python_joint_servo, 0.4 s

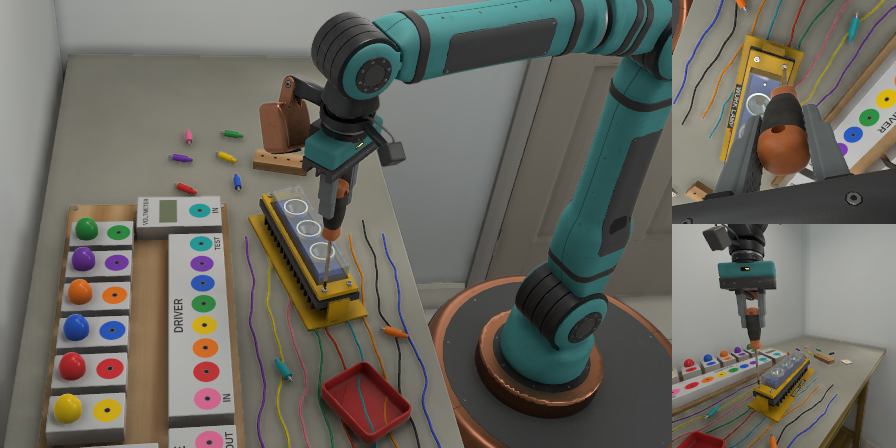R joints -21 -4 92 0 91 65, 579 202 231, 0 0 -100, 69 72 0, 30. Camera 772 1084 971, -17 -74 -65, -99 13 10
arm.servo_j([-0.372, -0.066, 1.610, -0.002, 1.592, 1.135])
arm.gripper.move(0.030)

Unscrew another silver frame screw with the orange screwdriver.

arm.servo_j([-0.374, -0.068, 1.622, -0.002, 1.583, 1.792])
arm.gripper.move(0.021)
